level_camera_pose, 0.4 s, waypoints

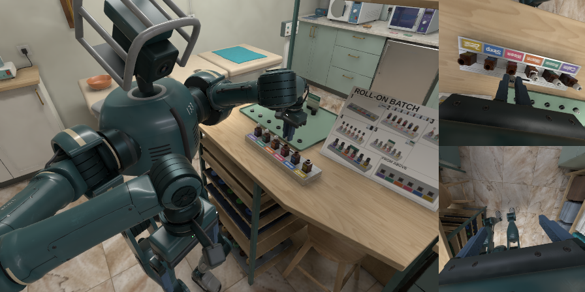R -71 454 251, 0 100 0, -64 0 -77, 110. L 245 564 806, 0 100 1, -53 -1 85, 14. Base. Camera 685, -2 60 80, 100 4 0
R482613313500600500436500423110 L561641451500600501447499585014 B500500500

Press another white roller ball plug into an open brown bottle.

L561642451499600500447499585000
